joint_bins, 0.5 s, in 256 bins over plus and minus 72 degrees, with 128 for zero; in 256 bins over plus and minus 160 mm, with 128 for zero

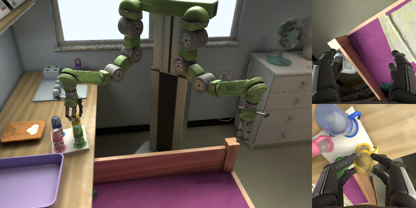R joints 13 -1 49 64 122 146 -91, 513 -301 126, 0 -1 -100, -94 -33 0, 29, tips 20 -23 146, 18 23 146, -18 23 146, -18 -23 146. L joints 65 -15 76 56 109 160 -129, 253 569 194, 0 0 -100, 99 13 0, 126, tips 18 74 147, 18 -74 147, -18 -74 147, -18 74 147. Torso joints 725. Base. Camera 1334 629 977, -75 -38 -54, -47 88 3

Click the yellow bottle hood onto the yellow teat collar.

128 128 130 127 126 130 126 73 129 118 130 128 142 131 128 142 131 128 114 131 128 128 128 128 128 128 128 255 128 128 128 128 128 128 128 128 128 128 128 128 128 128 128 128
